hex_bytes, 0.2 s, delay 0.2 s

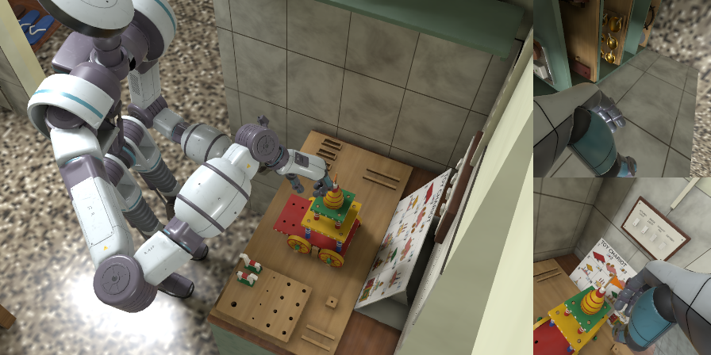R 72 1347 826, 5 100 -3, 99 -5 -10, 23, tips 21 37 153, 34 80 155, 9 80 154. L -96 1874 1320, -16 34 93, -70 -70 14, 56, tips 22 -19 153, 30 -96 155, 6 -96 154. Base. Camera 2585, -3 84 54, 100 3 0

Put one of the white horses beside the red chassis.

79D6339F281280F55DCEB800800800800800800800800800800800800800800800870800800800800800800800800800800800800
